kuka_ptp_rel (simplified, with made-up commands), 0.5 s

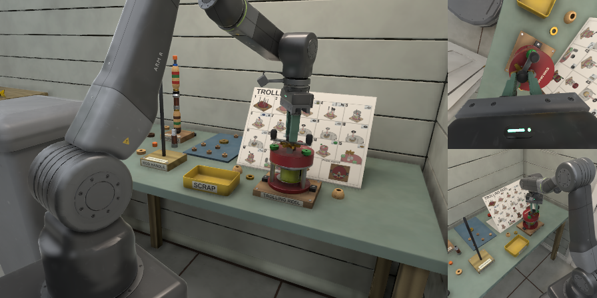R joints -1 37 74 0 69 -136, 600 -57 181, 0 0 -100, 68 74 0, 24. Torso joints 362. Base. Camera -113 -454 417, 70 63 -33, 67 -74 2

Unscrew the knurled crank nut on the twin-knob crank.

PTP_REL {A1 0.08, A2 0.06, A3 -0.04, A4 0.03, A5 -0.09, A6 -26.48}
GRIP(38.7)
